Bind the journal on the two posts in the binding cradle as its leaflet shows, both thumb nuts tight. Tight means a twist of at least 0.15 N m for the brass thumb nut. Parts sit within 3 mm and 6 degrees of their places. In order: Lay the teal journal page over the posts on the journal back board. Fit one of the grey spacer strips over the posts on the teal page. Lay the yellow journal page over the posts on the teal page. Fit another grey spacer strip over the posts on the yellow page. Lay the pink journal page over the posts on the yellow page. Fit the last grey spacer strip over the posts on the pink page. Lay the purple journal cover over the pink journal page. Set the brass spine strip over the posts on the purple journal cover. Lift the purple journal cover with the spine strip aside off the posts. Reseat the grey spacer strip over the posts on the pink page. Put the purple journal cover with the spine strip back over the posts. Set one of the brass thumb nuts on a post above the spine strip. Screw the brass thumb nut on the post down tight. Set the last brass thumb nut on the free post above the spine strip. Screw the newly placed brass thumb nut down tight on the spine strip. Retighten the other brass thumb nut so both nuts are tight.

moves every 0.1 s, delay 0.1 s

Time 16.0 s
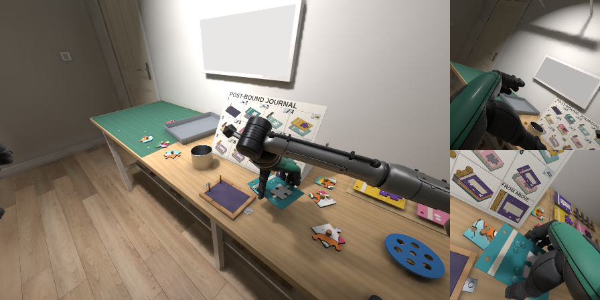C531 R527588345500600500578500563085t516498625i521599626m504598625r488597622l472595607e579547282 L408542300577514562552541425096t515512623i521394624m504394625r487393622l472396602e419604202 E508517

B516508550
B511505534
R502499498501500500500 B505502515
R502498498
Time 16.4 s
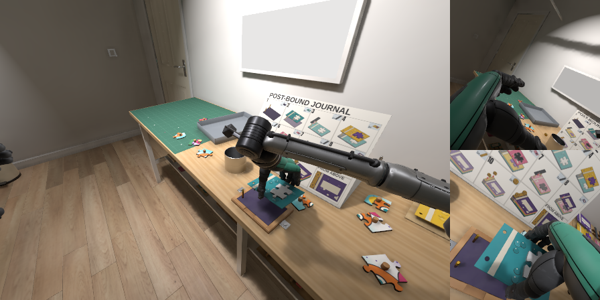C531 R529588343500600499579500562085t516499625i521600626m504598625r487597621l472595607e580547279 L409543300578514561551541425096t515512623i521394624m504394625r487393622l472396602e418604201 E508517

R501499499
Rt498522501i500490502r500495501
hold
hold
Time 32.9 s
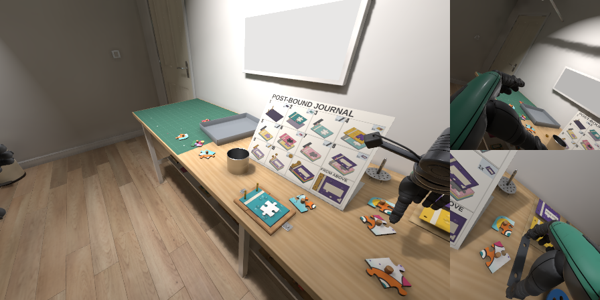C531 R597585322500600500583500556091t514499625i521599625m504610625r487605621l475590609e623543233 L410543301579514560551541424096t515512623i521394624m504394625r487393622l472396602e418605202 E508517

R448499518e480501542
R449499520e476502543
R449499522500499501500e472503542
R449500523e468502541
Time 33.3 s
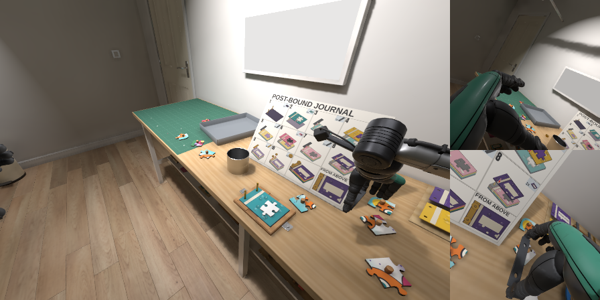C531 R575585330499600500583501556091t514499625i521599625m504610625r487605621l475590609e615544251 L410543301579514560551541424096t515512623i521394624m504394625r487393622l472396602e418605202 E508517

R450499524e464501539
R450500524e461501537
R450500524e459500534
R450500525500499500500e456499531
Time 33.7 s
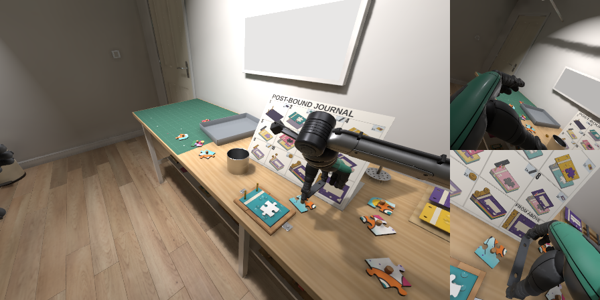C531 R554585340498600499582502556091t514499625i521599625m504610625r487605621l474591609e600545267 L410543301579514560551541424096t515512623i521394624m504394625r487393622l472396602e418605202 E508517

R450499525e453498528
R450499524e451497524
R451500524
R453505523
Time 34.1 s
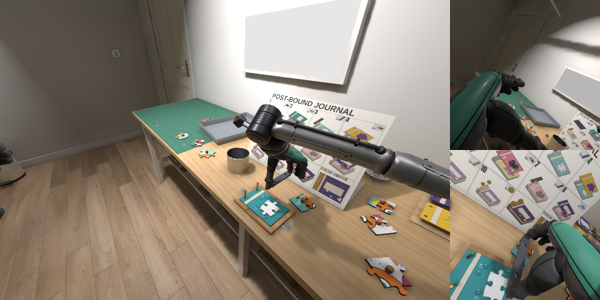C531 R533585350498600498582502557091t514499625i521599625m504610625r487605621l474591608e581544279 L410542300579514560551541424096t515512623i521394624m504394625r487393622l472396602e418604202 E508517

R457513521
R471522514
R486525507
R497521502
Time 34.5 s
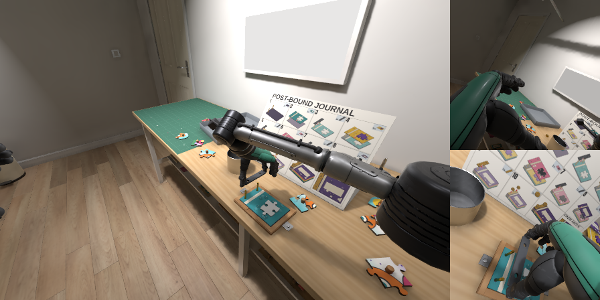C531 R518591357499600498582502557091t514499625i521599625m504610625r487605621l474591608e561545284 L410543300579514560551541424096t515512623i521394624m504394625r487393622l472396602e418604202 E508517

R499514501
R500507500
hold
R501500500
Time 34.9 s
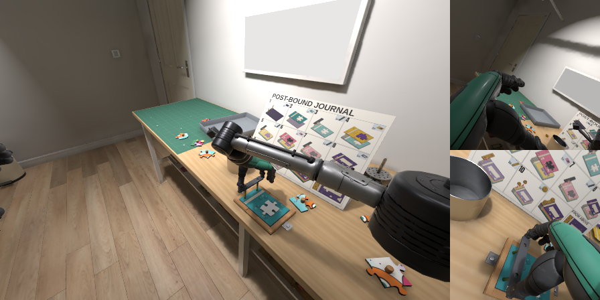C531 R517597357498600498582502557091t514499625i521599625m504610625r487605621l474591608e559549284 L409542300579514560551541424096t515512623i521394624m504394625r487393622l472396602e418604202 E508517

hold
hold
hold
R499500499501500500500
R499500497502501501500
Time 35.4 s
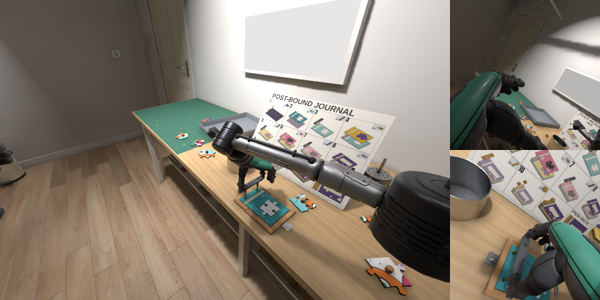C531 R517597357498600499582502557091t514499625i521599625m504610625r487605621l474592608e559549284 L410542300579514560551541424096t515512623i521394624m504394625r487393622l472396602e418604202 E508517

R500501497502501501500
R500500498502501501500
Re503497499
hold
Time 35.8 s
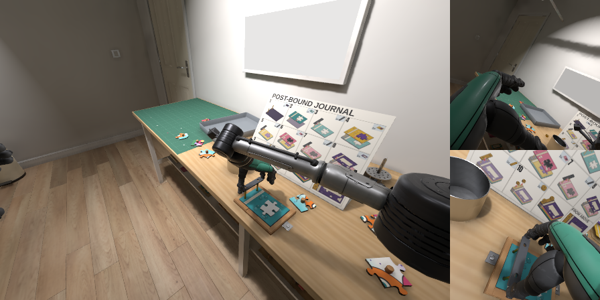C531 R517597357497600501583502556091t514499625i521599625m504610625r487605621l474592608e561549283 L410542300579514560551541424096t515512623i521394624m504394625r487393622l472396602e418604202 E508517

hold
hold
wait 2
R500500499
R499500499
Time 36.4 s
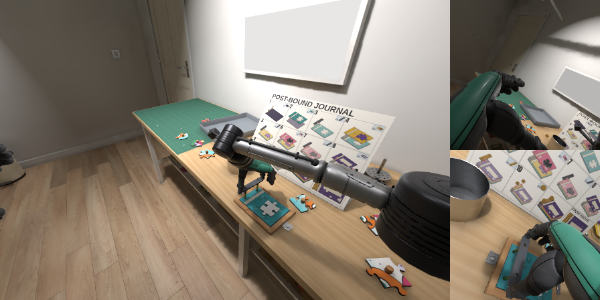C531 R517597357497600502583502556091t514499625i521599625m504610625r487605621l474592608e561549283 L410543301579514560551541424096t515512623i521394624m504394625r487393622l472396602e418604202 E508517

R499502499
R499504500
R500505500
R500505500
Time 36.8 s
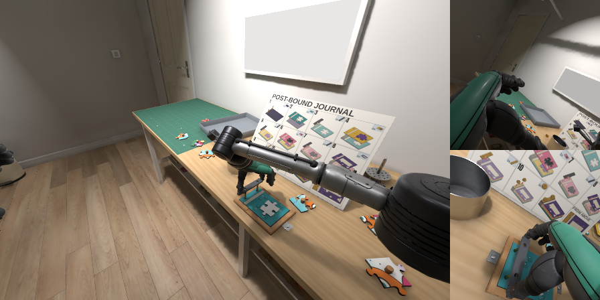C531 R517598357497600502583502556091t514499625i521599625m504610625r487605621l474592608e561549283 L410543301579514560551541424096t515512623i521394624m504394625r487393622l472396602e418604202 E508517

R500505499
R500506499
R500506500
R500506500
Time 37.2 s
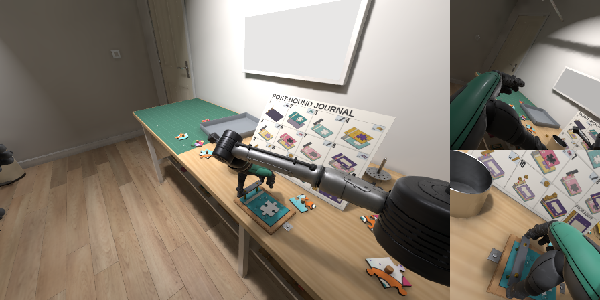C531 R517601356497600502583502556091t514499625i521599625m504610625r487605621l474592608e561550283 L410543301579514560551541424096t515512623i521394624m504394625r487393622l472396602e418604202 E508517

R500505500
R500505500
R500505500
R500506499
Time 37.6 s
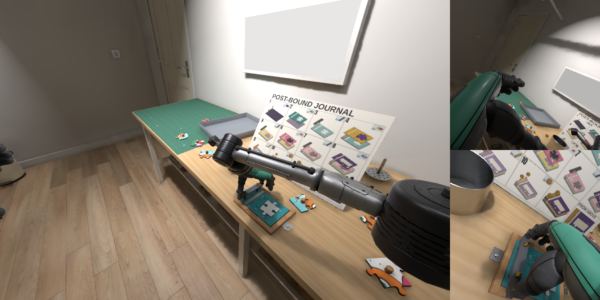C531 R517603357497600502583502556091t514499625i521599625m504610625r487605621l474592608e560552283 L410543301579514560551541424096t515512623i521394624m504394625r487393622l472396602e418604202 E508517

R500506499
R500506500
R500505500
R500504500
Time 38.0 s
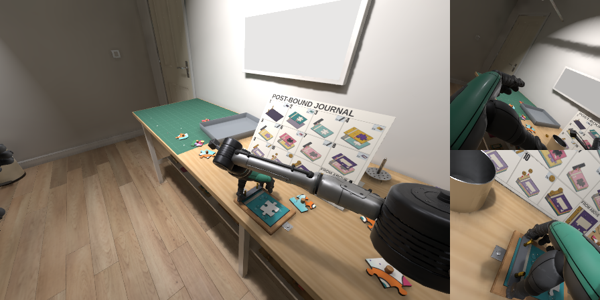C531 R517606357497600502583502556091t514499625i521599625m504610625r487605621l474592608e560553283 L410543301579514560551541424096t515512623i521394624m504394625r487393622l472396602e418604202 E508517

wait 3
Rt500506501i500494501r500501500
Rt500501500i500499500r500501500l500501500
Rt500499500i500501500
Rt500499500i500501500
R500495499l500501500
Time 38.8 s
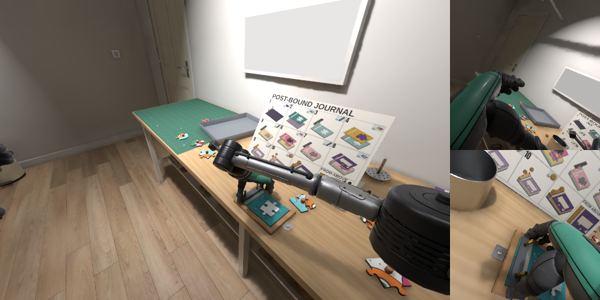C531 R517607357497600502583502556093t514498625i522601625m504610625r487606621l474592608e560553283 L410543301579514560551541424096t515512623i521394624m504394625r487393622l472396602e418604202 E508517

R500485500m500498500
R502474499m500497500
R506463497501500500500m500497500e511481501
R515461493503500499500
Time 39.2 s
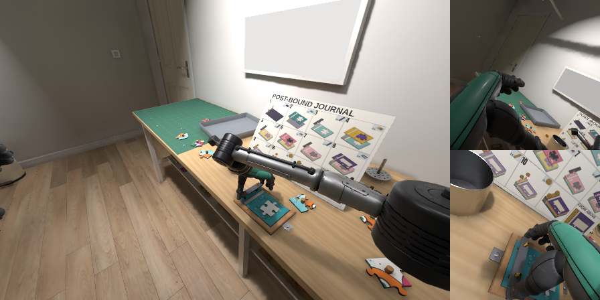C531 R517601356497600502583502556093t514497625i522601625m504609625r487606621l474592608e561551283 L410543301579514560551541424096t515512623i521394624m504394625r487393622l472396602e418604202 E508517

R532473485505500498500t500498500i500501500m500498500r500499500l500503499
R545489477507499497500t501496499m500497500l499507497
R552495475508499497500t501496499m500497500r500498501l499508497
R552496474508499497500t501497499m500497500l498508497e556499475
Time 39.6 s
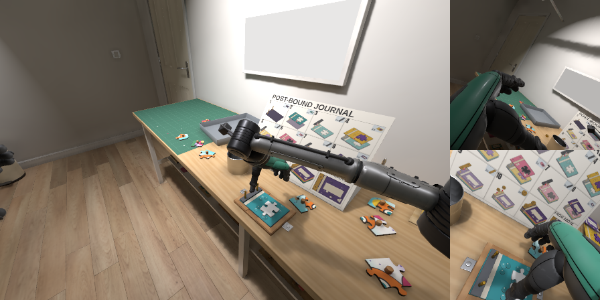C531 R529590351499600509583495556094t514495625i522602625m504606625r487605621l474595607e577547280 L410543301579514560551541424096t515512623i521394624m504394625r487393622l472396602e419605202 E508517

R551496474508500497500t500497499e553497471
R550496475508500497500t500498500e549497467
R551495475508500497500e546498462
R551495475507500497500e543497458
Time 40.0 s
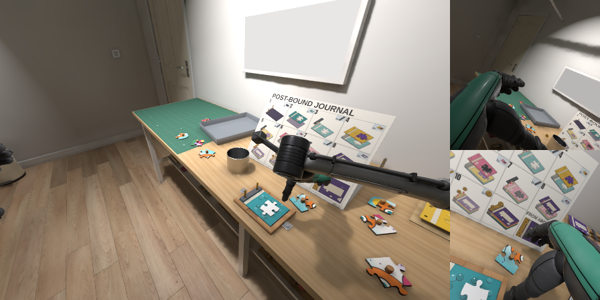C531 R550587341503597522582484556096t515491624i522602625m504603625r488603622l473601604e599546268 L409542300579514560551541424096t515512623i521394624m504394625r487393622l472396602e418604202 E508517

R551496475507500498500e539497454
R551497477506500498500e536497451
R552498480505499498500e531497448
R554500483e525497448
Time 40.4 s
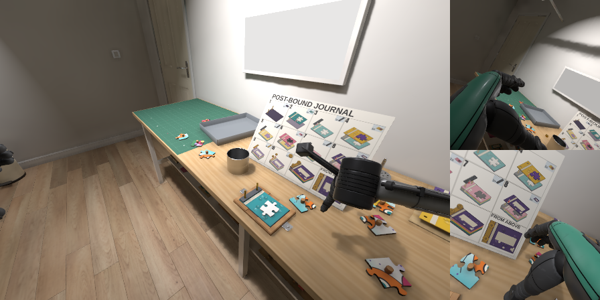C531 R572586332507594533581476554096t515491624i522602625m504603625r488603622l472601604e616545249 L410543301579514560551541424096t515512623i521394624m504394625r487393622l472396602e418605202 E508517

R555501487499500499500e519494452
R555505491497500500500e514494457
R555506495494500501500
R556507498492500502500
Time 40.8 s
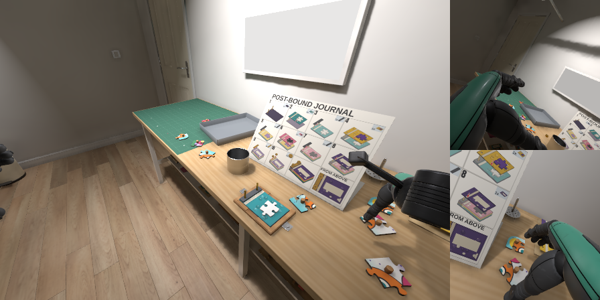C531 R595587326508594533580474555096t515491624i522602625m504603625r488603622l472601604e624543229 L410543301579514560551541424096t515512623i521394624m504394625r487393622l472396602e418605202 E508517

R556508501490500503500
R556510502489500503500
R556510503489500503500
R556509503489500502500
